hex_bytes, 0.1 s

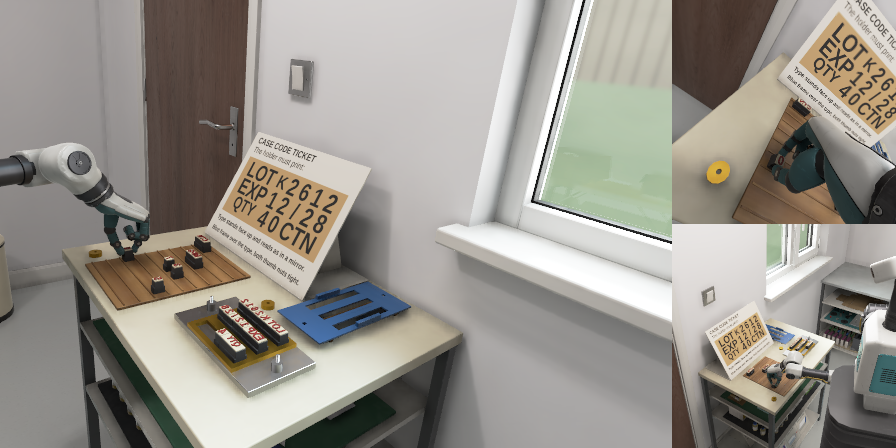R -405 423 919, 0 100 0, 75 0 67, 5, tips 15 32 124, 16 59 125, 6 44 73, -10 40 64, -21 39 58. Base. Camera 458, 4 33 94, 99 -11 0

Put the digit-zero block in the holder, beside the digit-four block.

800800800800800800FFF8008008008008008008048027F08007FF7F18058087EF800800800
